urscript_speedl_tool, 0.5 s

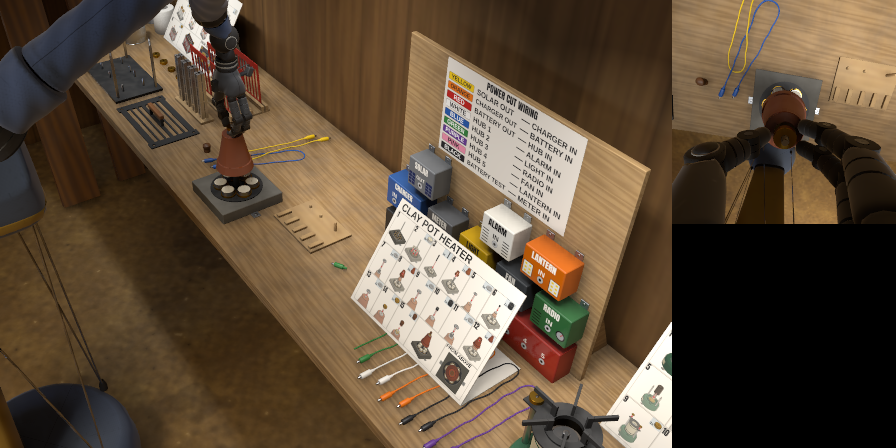R -279 1186 1903, 0 100 0, 64 0 -77, 34, tips 0 -29 177, 15 27 178, -15 27 178. Base. Camera 1439, 1 63 78, 100 -1 0

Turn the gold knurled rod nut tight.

speedl(in_tool([-0.003, 0.000, 0.000, 0.00, 0.00, -1.59]), a=5)
rq_move(199)
set_thumb([0.000, 0.000, 0.000])
set_index([0.000, 0.000, 0.000])
set_middle([0.000, 0.000, 0.000])
set_base([0.000, 0.000, 0.000])
